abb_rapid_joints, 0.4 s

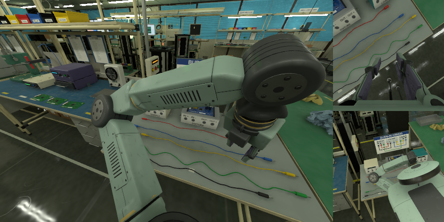R joints -43 106 38 133 58 101 -58, 471 -165 248, 25 -26 -93, -70 -71 1, 39. Torso joints 574. Base. Camera 242 13 519, 80 12 -58, 15 -99 0
MoveAbsJ [-43.0,106.2,38.0,132.7,58.4,100.5,-58.1], vmax, fine, tool0;
g_MoveTo 38.7;
Set_torso [573.5];
Set_base [0.0,0.0,0.0];

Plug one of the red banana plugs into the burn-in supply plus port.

MoveAbsJ [-52.9,107.1,47.8,130.5,65.4,98.4,-60.5], vmax, fine, tool0;
g_MoveTo 20.1;
Set_base [-0.1,0.2,0.0];
